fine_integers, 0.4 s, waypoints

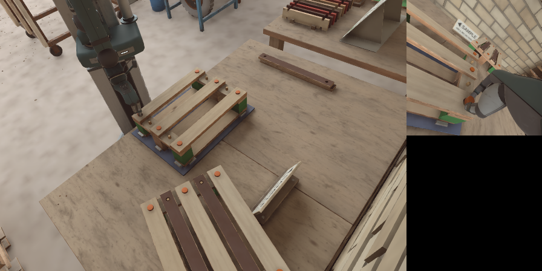R 484 90 983, 0 0 -100, 99 17 0, 5, tips 15 34 124, 15 63 125, 7 44 63. Base. Camera 1323 185 1738, -62 11 -77, 32 94 -12
48376,9015,98308,-20236,-24004,-36,464,1521,3383,12409,1523,6302,12488,676,4392,6314,0,0,0

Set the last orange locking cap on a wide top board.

48376,9015,97708,-20196,-24013,-79,575,1546,3163,12416,1531,6514,12499,670,4395,6306,-5,0,3
